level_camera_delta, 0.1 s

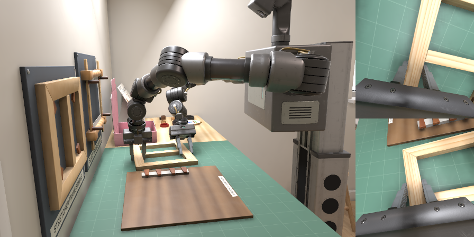R 26 369 1141, 15 76 -63, -97 0 -23, 35. L -172 371 1094, -4 98 17, 97 0 22, 35. Base. Camera 388, 0 19 98, 100 3 0

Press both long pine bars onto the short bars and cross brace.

R500500500500500501515 L499499499500500500515 B500500500
